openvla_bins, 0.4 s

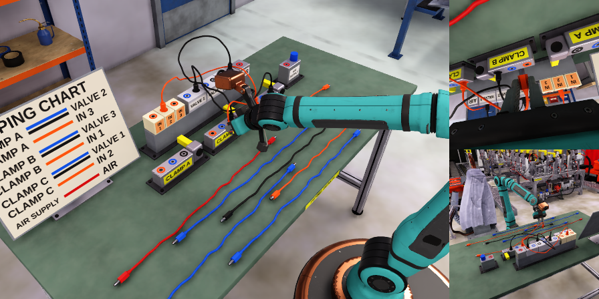R 22 -72 1230, -49 12 86, -75 45 -49, 17. Base. Camera 908, 0 -74 -67

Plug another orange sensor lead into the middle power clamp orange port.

107 123 150 152 106 139 1 128 128 128
